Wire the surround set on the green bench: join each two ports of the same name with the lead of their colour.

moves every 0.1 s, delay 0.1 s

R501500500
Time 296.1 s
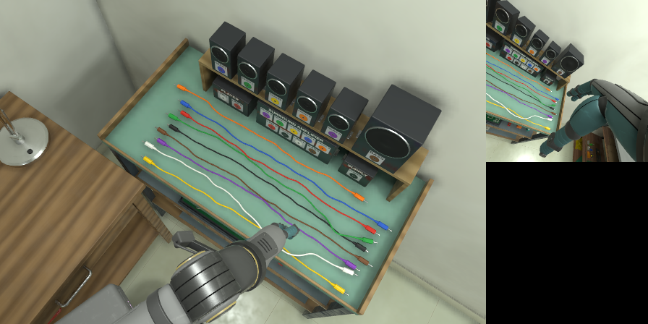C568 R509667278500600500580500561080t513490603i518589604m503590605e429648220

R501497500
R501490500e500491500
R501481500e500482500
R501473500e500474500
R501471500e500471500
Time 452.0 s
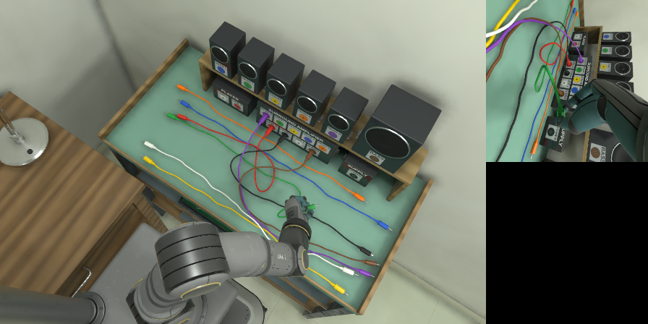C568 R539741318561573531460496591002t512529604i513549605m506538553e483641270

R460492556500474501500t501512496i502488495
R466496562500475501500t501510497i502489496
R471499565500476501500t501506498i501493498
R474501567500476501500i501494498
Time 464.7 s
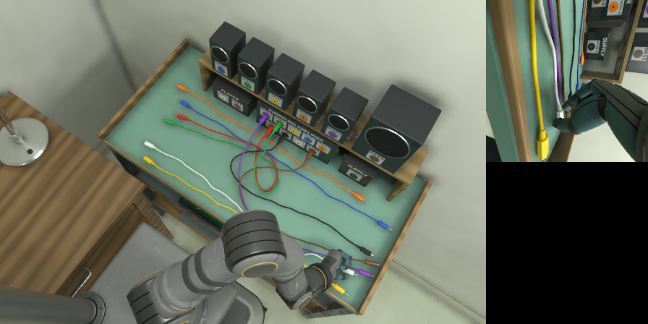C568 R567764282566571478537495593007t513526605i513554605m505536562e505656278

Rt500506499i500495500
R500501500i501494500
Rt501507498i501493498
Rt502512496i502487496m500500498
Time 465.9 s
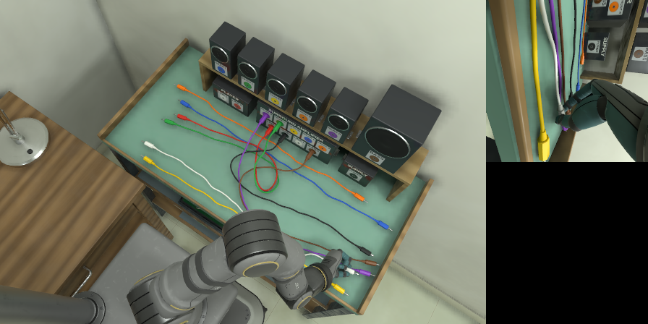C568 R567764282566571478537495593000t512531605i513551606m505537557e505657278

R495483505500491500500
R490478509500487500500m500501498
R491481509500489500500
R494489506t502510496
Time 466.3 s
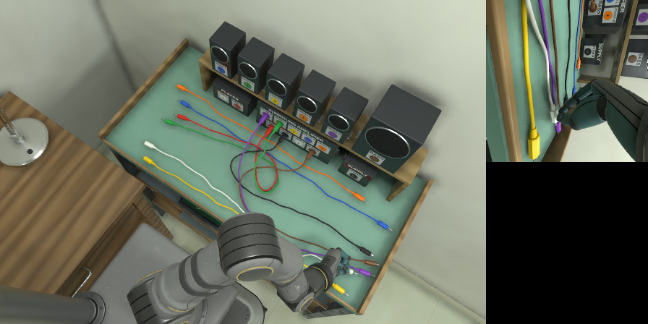C568 R566760283568572483530495595000t512537603i515544604m505537554e502653276

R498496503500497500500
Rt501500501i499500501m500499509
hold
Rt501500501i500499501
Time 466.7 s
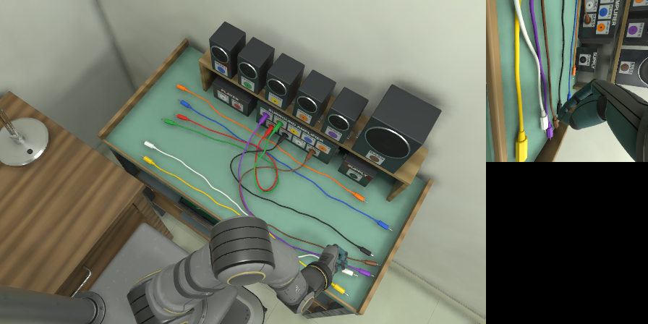C568 R565758285568572487524495597000t512537603i514545604m505537555e500651275

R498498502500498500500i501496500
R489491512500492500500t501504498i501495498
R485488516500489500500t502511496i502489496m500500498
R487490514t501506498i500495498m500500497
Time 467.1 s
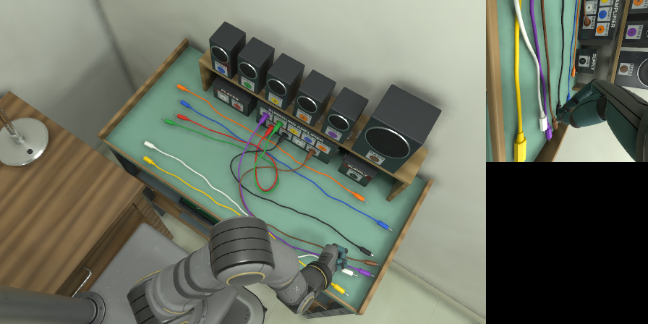C568 R564757285569572488521495598000t512535604i514545606m505537562e499651274

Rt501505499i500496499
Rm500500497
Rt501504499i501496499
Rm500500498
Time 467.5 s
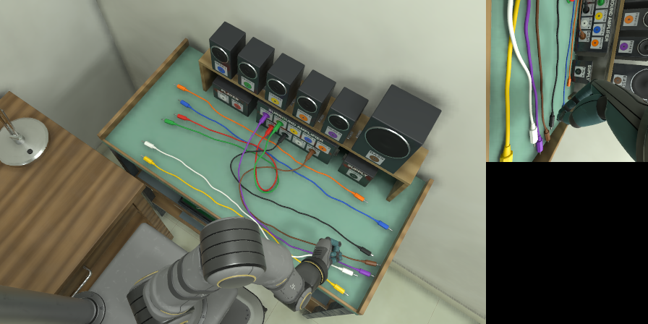C568 R561755289570572494514495599000t512536604i514545606m505537559e497648273

R501500499500501500500t501503499i501497499
R503500497500502500500t501497500i500502500m500500501
R506501492500505500500t501489500i499509500m500500504
R511502486500510500500t500487500i498511500m500500505
R514504482500513500500i499509500
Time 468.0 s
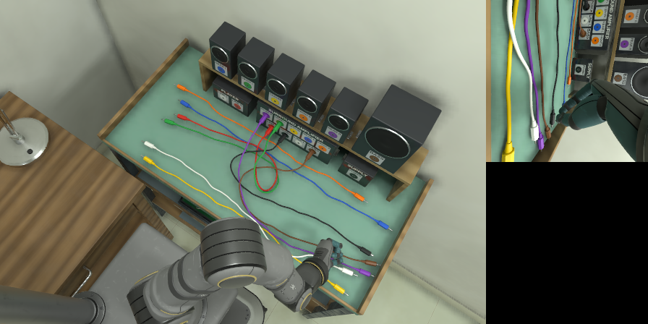C568 R562755288569572492517495598000t513531604i514549606m505536560e497649273

R515507480500514500500t500494500i499505500
R513510483500512500500t500498500
R508514488500508500500
R504513494
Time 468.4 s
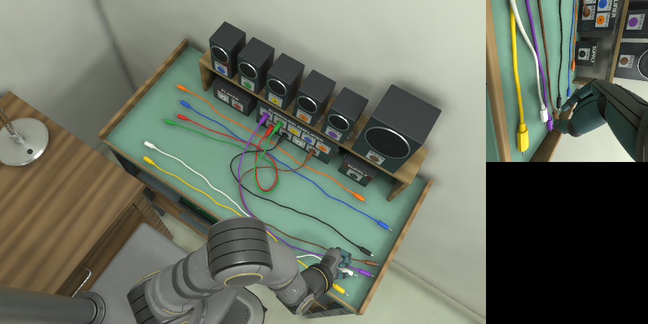C568 R566757281567572482530495595010t512523604i513555606m505537562e499650274

hold
hold
hold
hold
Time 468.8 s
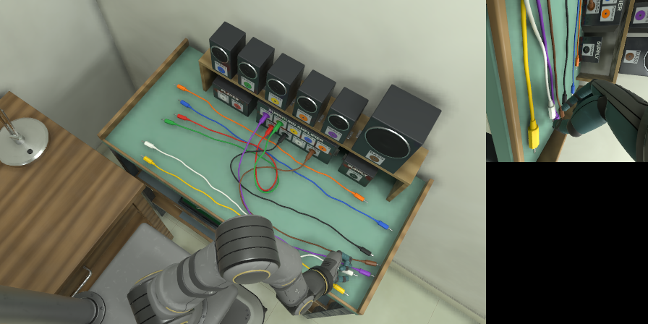C568 R566760280567572481533495594011t512523604i513556606m505537562e502653275

R501504500
R501507500
R500509499
R500510498
R499508497
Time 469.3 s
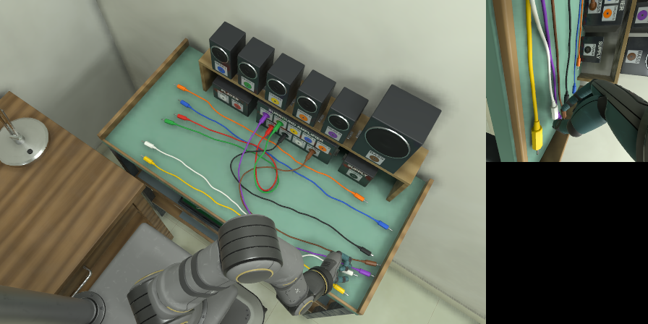C568 R566762280567572481533495594011t512523604i513556606m505537562e503654276

R499507497
R499505496
R499504496
hold
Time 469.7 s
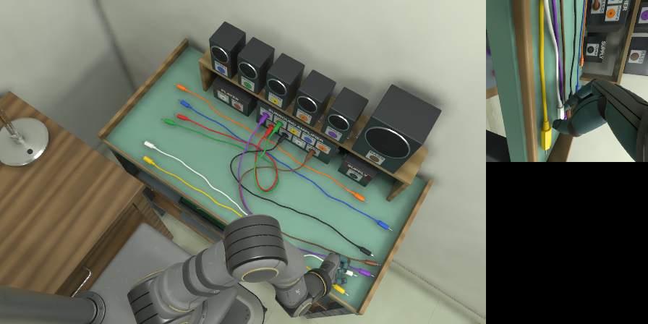C568 R566764280567572481533495594011t512523605i513556606m505537562e505656276

hold
hold
Rt501500500
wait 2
R501500503500503500500t501505500i501494500
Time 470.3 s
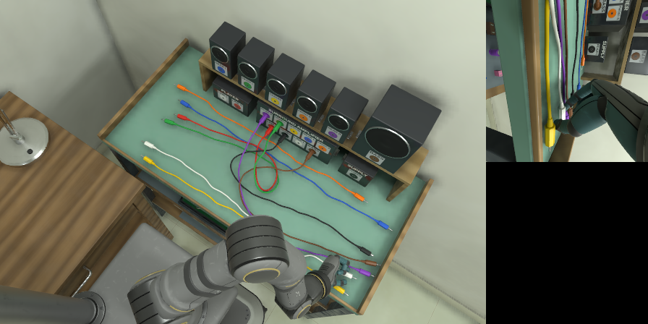C568 R566765279567572481533495594010t512524604i513556606m505537562e506657276

R502501505500505500500
Ri501494500
R501501503500503500500t501504500i501493500
Rt501501500i500494500
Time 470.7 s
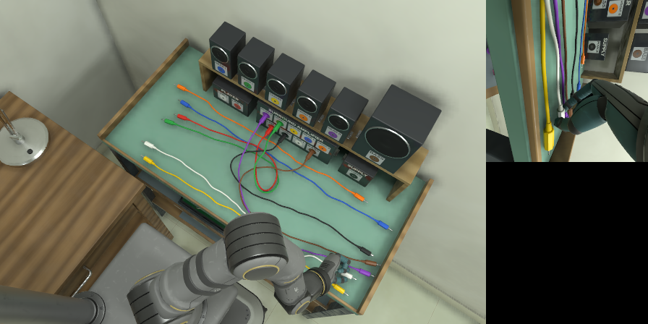C568 R566765279566571478536495593004t512527604i513551606m505537562e505657277

Rt501504499i500495498
Rt502509497i501491496m500500498
Rt503515495i503487494m500500497
hold
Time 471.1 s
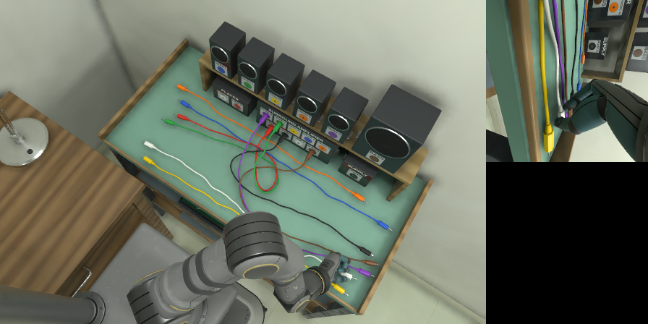C568 R566765280566571477537495593002t511527604i513548606m505537562e505657278

Ri502486494m500500497
R500501501500500501500m500500497
hold
Rt502512496i502488495m500500497
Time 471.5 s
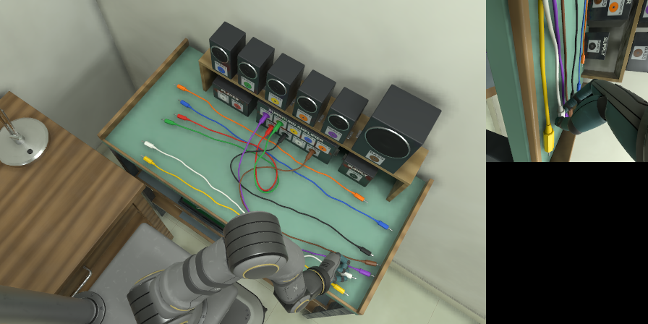C568 R566765280566572477537495593001t512528604i513548605m505537558e505657278

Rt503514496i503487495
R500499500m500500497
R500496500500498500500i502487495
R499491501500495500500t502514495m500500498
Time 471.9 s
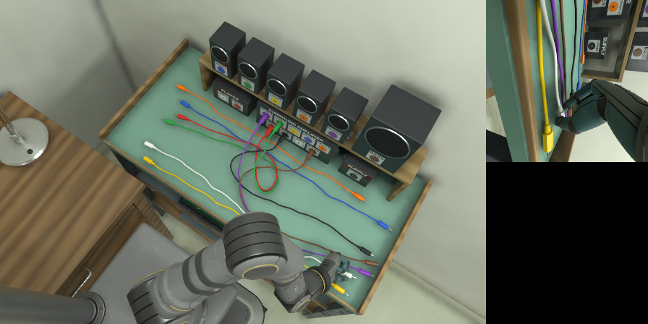C568 R566764280566572478537495593001t512528604i515548605m506537555e505656277

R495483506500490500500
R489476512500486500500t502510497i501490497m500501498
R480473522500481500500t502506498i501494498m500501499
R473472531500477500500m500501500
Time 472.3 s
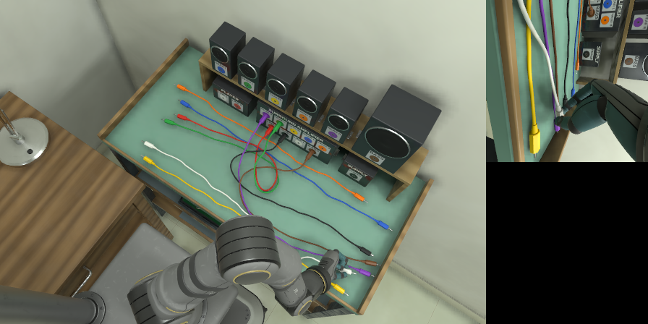C568 R564759282568572485527495596001t512529604i513548606m506537553e502653275

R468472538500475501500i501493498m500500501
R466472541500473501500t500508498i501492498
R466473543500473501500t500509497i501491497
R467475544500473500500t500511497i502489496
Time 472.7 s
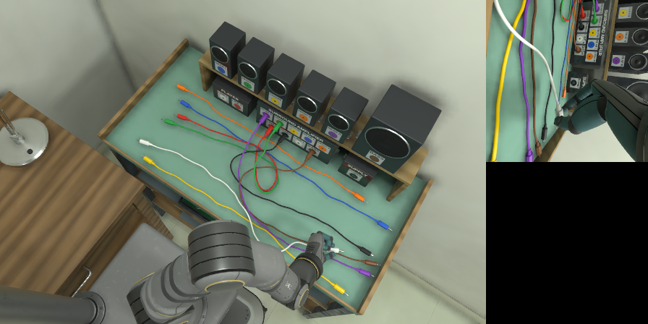C568 R554750294569572503500495600002t513528604i513548606m506538554e493646272

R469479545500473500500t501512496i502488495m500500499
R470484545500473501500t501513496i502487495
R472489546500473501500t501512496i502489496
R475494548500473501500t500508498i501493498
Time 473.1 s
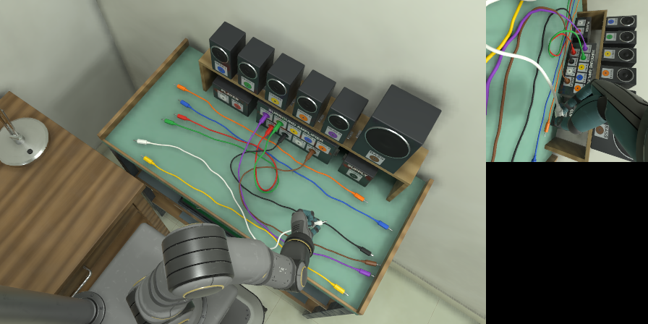C568 R544744309565572523471495596002t512528604i513547605m506538553e485642270

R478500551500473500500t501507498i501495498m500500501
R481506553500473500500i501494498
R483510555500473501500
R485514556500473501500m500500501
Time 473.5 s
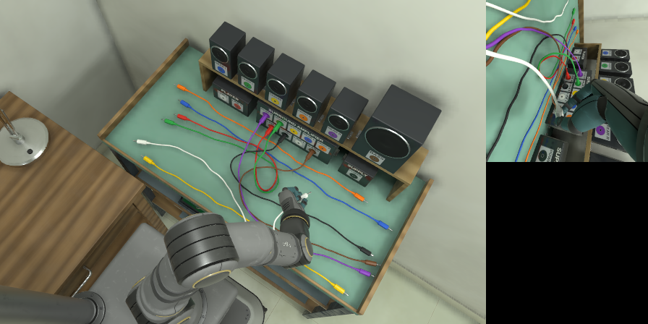C568 R537744326555573541445496583002t512528604i513548605m506538554e486643273

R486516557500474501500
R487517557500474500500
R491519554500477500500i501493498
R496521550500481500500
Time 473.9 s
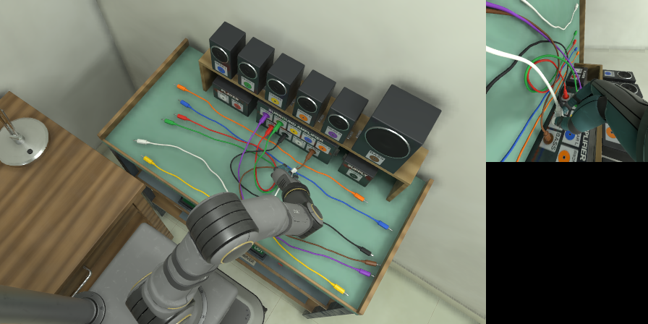C568 R532749345541573555423495564002t512528604i513548606m506538554e493649283

R504523541500488500500t500508498i501492498
R509523533t501509497i502491497m500500499
R511518524t501511497i502489496
R511512518t501512496i502488495
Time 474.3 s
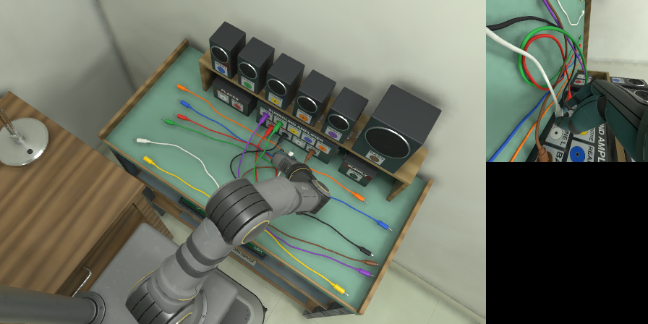C568 R533756358533573559415496553002t512528604i514548606m506538554e499659291

R507506511501500500500t501511497i501490496m500500499
R504502506t501507498i501495498
Rm500500501
hold
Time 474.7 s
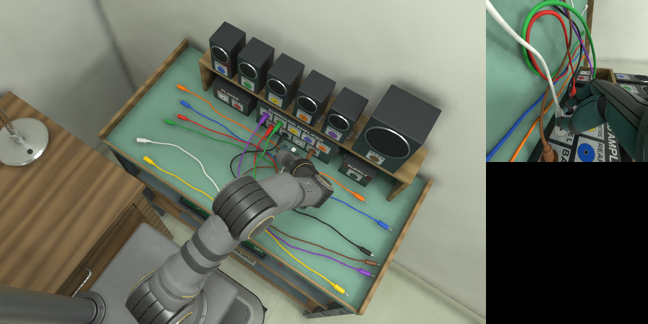C568 R535759361533573560415495552002t511528604i514548605m506538553e501663294

hold
R503500501
R505499502
R506500503
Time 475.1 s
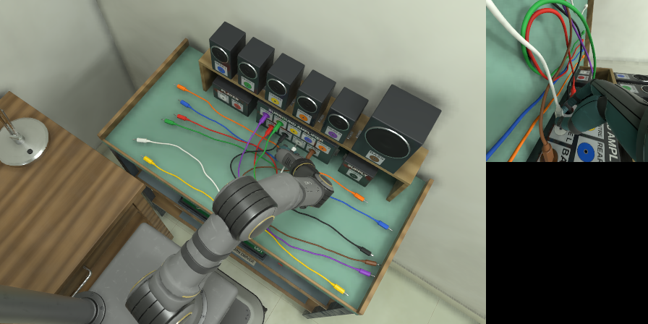C568 R535758362533573560415495552002t511528604i514548605m506538554e501664294

R505499504
R504500505
R503500505
R502500503
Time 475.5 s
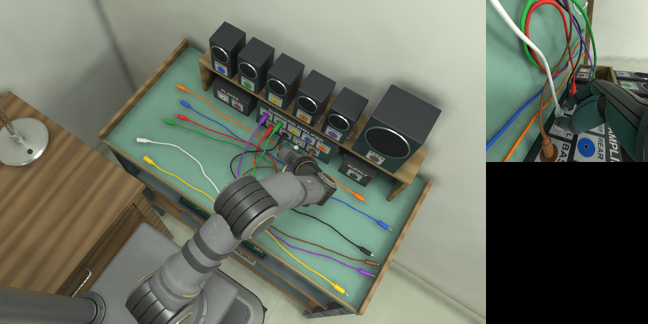C568 R537758363533573560415495552002t512528604i514548605m506538554e502665295

hold
Rt501508498i500492498
Rt501509497i501491497
Rt501511497i501489497m500500499
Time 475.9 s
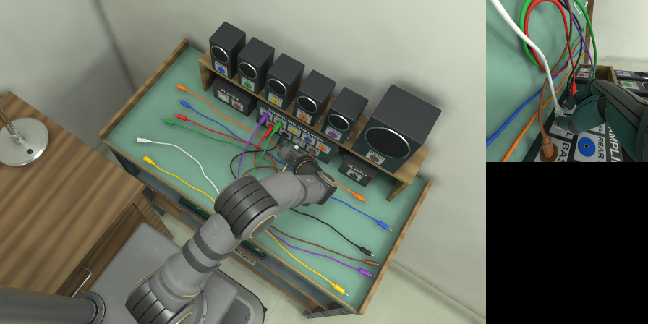C568 R537758363533573560415495552002t512528604i513548606m506538554e502665295

Rt501512496i502488496
Rt501514495i502487495
R501500503500503500500t502514495m500500499
R500500504500507500500
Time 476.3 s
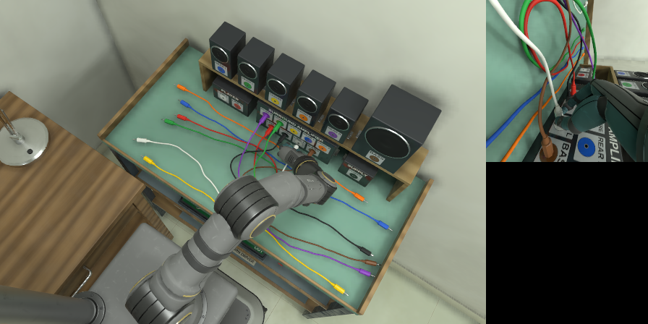C568 R537758363533573560415495552001t512529604i513547606m506538553e502665295

R501500505500508500500
R502500506
R504500507
R505500507
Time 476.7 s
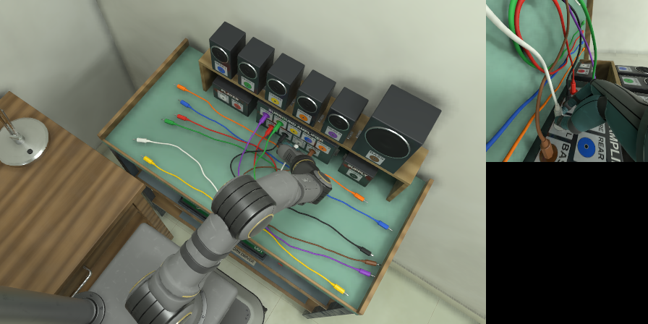C568 R537758364537573558419495558001t513529604i513547605m506538553e501664295

R505500505500501500500
R504500504t499513496
hold
hold
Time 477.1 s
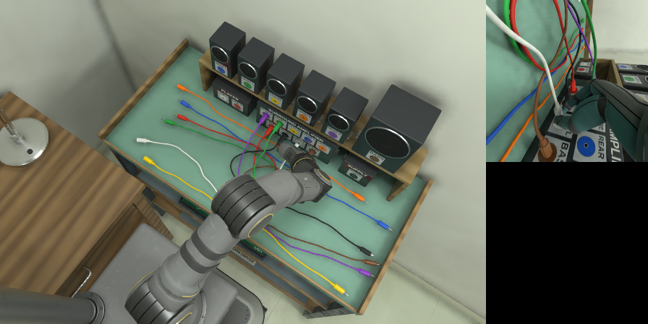C568 R537758365537573557419495559001t514529604i513547605m506538553e501664295

R505500503
hold
hold
hold
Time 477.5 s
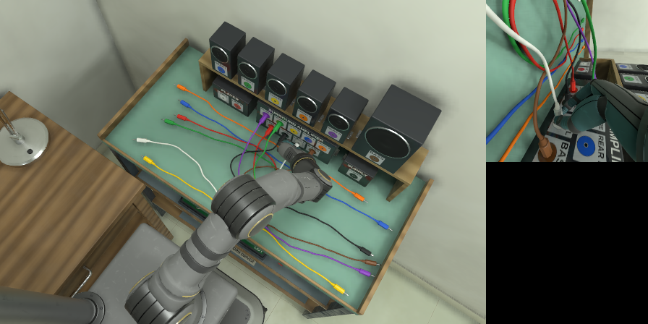C568 R537758365537573557419495559001t514529604i513547605m506538553e501664295

R506501503500497500500t499520492i504481492
R507502503500494500500t499523490i504478489
R509503504500491500500t499524489i504477488
R510503505500490499500
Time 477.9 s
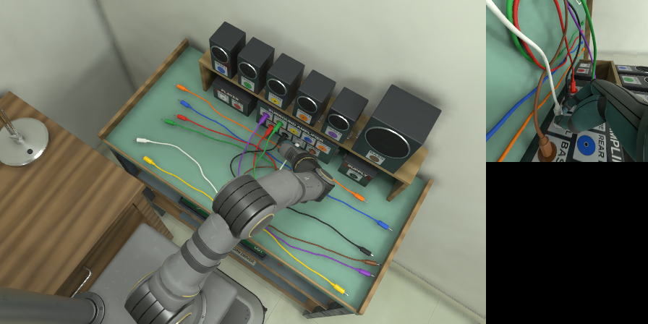C568 R538758365535573559417495556000t514530604i514547605m506538553e502665296

R510502506500490499500t499523490
R510501507500491500500
R510501509500493500500t501521491i503475488
R510501510500495500500
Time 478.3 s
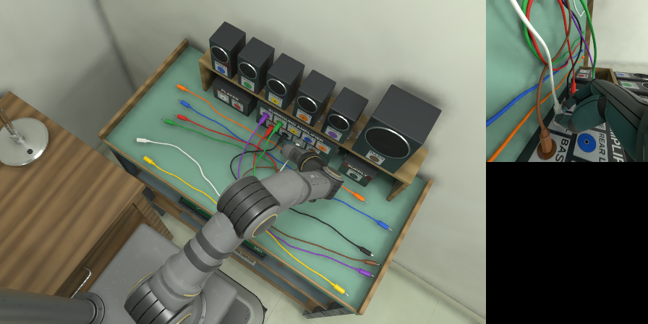C568 R539758365529573562412495547000t514531603i515548606m506538553e504668297

R509501509501496499500
hold
R507503507
hold
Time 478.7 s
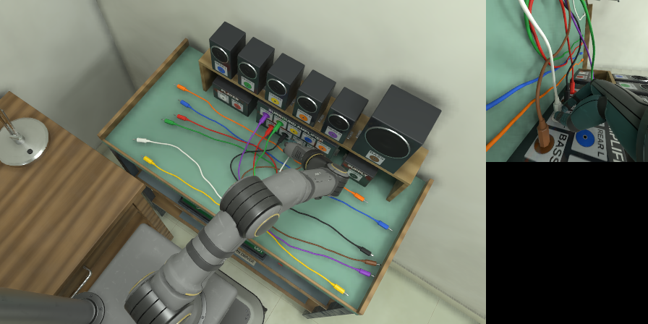C568 R540758367525573564409495542000t518533603i514549606m506538553e505670297

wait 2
R503503503
R502502501
R500501500
R499500498
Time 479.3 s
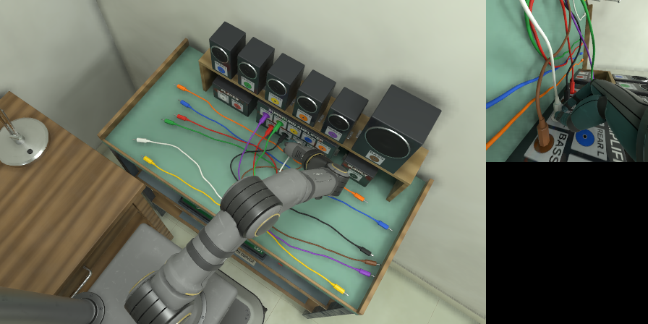C568 R540757367525573564409495542000t517534603i514549606m506538553e505670297

Rt500515494i504479490
Rt501511495i503484492m500500501
Rt501505498i502489495
Rt501500500i501494498m500499502
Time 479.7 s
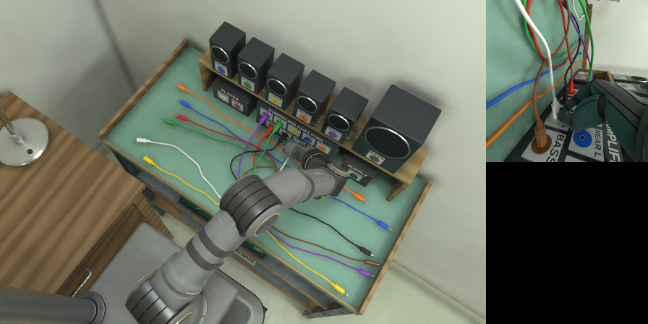C568 R540757367525573564409495542000t513536602i514544605m506538553e504669297

Rt500499500i501496498m500499503
Rm500499504
Rt500499500m500500502
R501501499t500496501i500499499m500500502
R501500500499501500500t500491502i499506500m499500504
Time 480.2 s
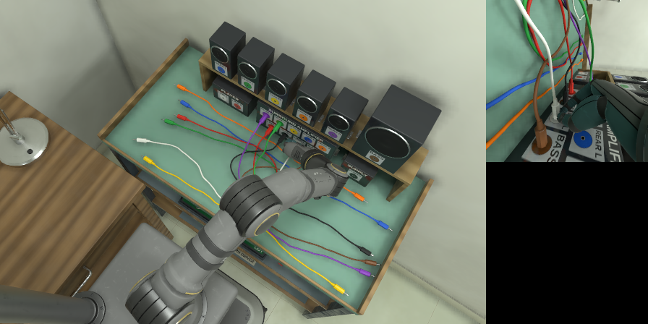C568 R539757367525573564409495542000t513535602i514545605m506537557e504669297

R500499501499506500500t500487502i499511501
R499499501500510500500t500489502i499512501m500500504
R498496500500512500500t499490501i499510501m500500502
R498494497500511500500t499492501i500504500m500500502
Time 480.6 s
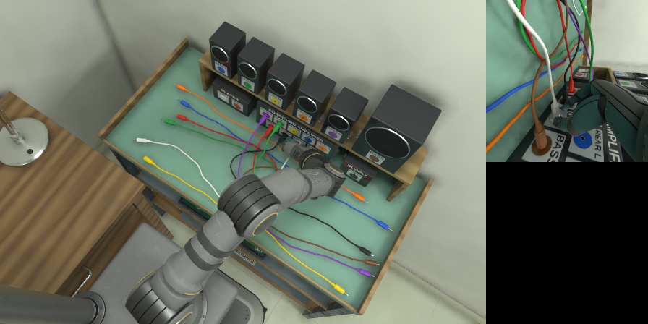C568 R539757367528573562411495546006t514526604i513554605m505537561e503668297

R496487494500512500500t499493500m500500501
R492480489500514500500t500499500i500499500
R490474482500517500500t500502500
R491473474500519500500
